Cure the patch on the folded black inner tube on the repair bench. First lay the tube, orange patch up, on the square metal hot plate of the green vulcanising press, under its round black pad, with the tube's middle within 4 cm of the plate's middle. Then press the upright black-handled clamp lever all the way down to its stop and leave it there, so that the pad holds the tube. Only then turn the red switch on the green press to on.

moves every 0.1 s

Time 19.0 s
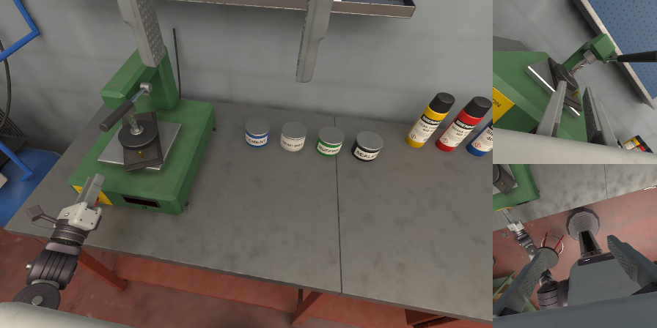C552 R497527296500600500598500482104e547464247 L404638351514494599581443485028e398618220

L461552492476518496500
L461552491476518496500
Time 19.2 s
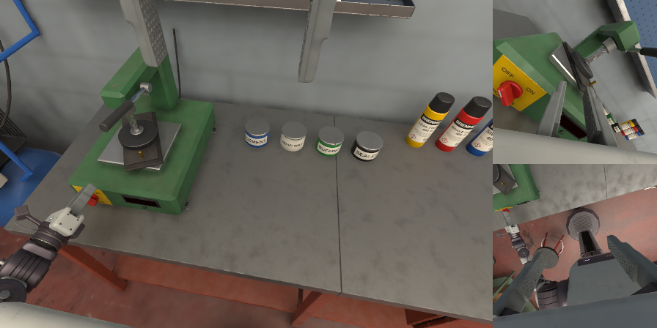C552 R497527296500600500598500482104e547464247 L397646350523506597578439485028e388610225

L462552491476518496500
L469546496479516497500
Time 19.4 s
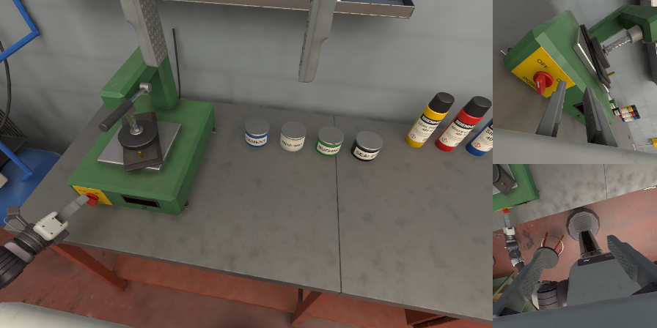C552 R497527296500600500598500482104e547464247 L387660348539524589573433486028e380604235

L478540503483513498500
L494526511490507500500
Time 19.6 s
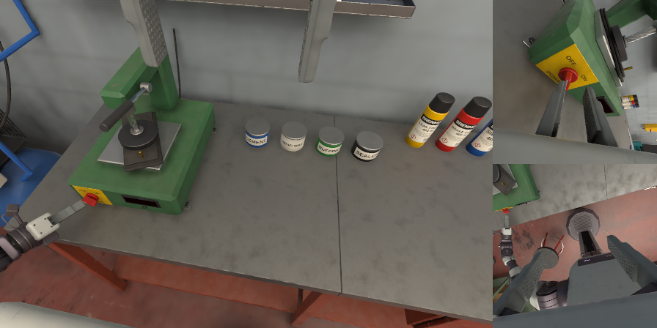C552 R497527296500600500598500482104e548464247 L382669348549534581570429488028e378601248

L506513516496502501500
L510505510
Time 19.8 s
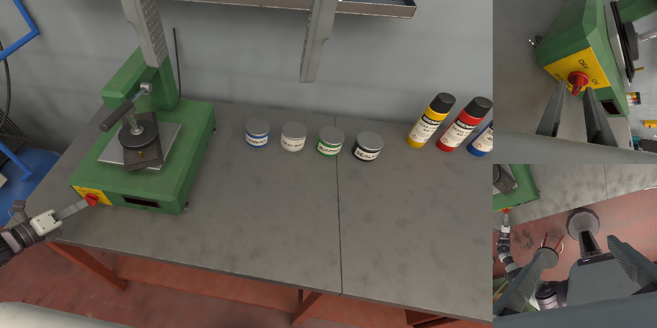C552 R497527296500600500598500482104e548463246 L383672352550536578570429488028e379602253

hold
hold
